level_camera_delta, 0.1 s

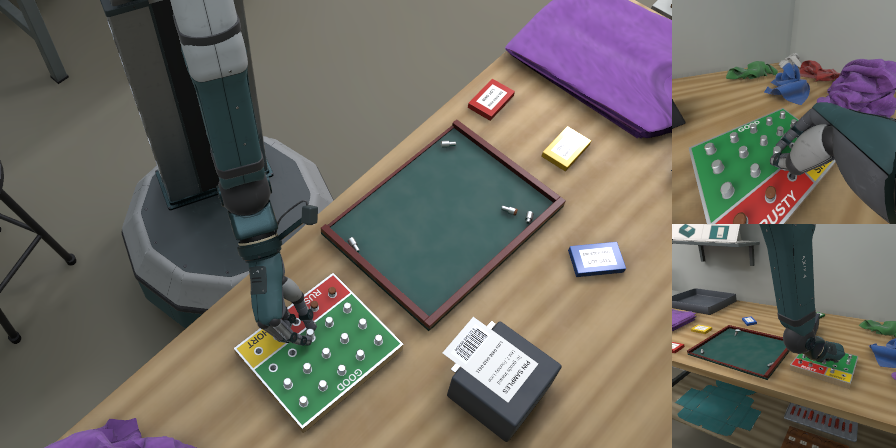R -58 1091 500, 55 81 -20, -33 -1 -94, 1, tips 14 36 125, 16 59 125, 7 44 66. Camera 1133, -1 84 54, 100 1 0

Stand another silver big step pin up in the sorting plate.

R500503500500500500499t501505499i501495499m500500500
